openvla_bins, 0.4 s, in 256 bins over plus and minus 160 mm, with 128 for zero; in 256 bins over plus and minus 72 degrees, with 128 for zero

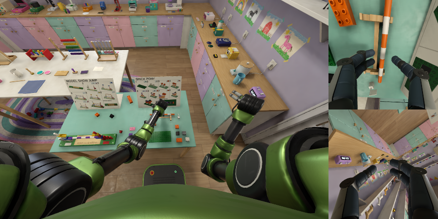R 451 -84 685, 8 -43 90, -86 -48 -15, 29, tips 0 -24 146, 12 22 147, -12 22 146. L -20 26 1013, 0 53 85, -3 -85 53, 37, tips 0 28 145, 12 -27 147, -12 -26 147. Base. Head -2 58. Camera 1694, 0 -53 -85

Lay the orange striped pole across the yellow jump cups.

128 128 128 128 128 128 57 128 128 128 128 128 128 128 128 128 127 128 129 128 128 129 75 128 128 128 128 128 128 128 128 128 128 128 128 128 128
